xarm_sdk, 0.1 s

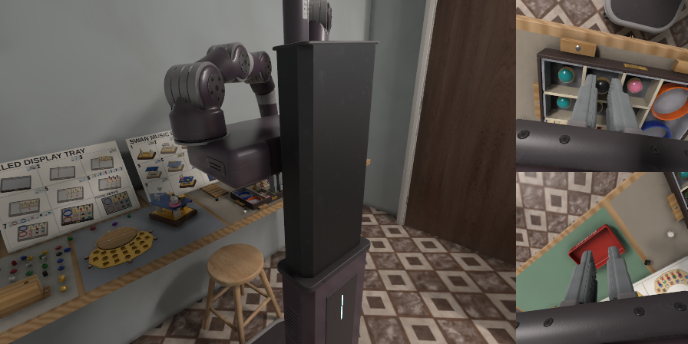R 253 -418 177, 0 -1 -100, 42 91 -1, 18. L 263 -194 36, 0 1 -100, -3 100 1, 17. Base. Camera -497 439 497, 76 -54 -36, -61 -79 -7
right.set_servo_cartesian([252.6, -418.3, 177.1, -179.6, 0.2, 155.1])
right.set_gripper_position(162)
left.set_servo_cartesian([263.0, -193.9, 36.3, 179.5, -0.2, -178.4])
left.set_gripper_position(151)
base.move(0.0, 0.0, 0.0)

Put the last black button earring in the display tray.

right.set_servo_cartesian([252.7, -418.4, 177.0, -179.6, 0.2, 155.1])
left.set_servo_cartesian([263.1, -193.4, 27.4, 180.1, 0.1, -178.4])
left.set_gripper_position(82)
base.move(0.0, -0.1, 0.0)
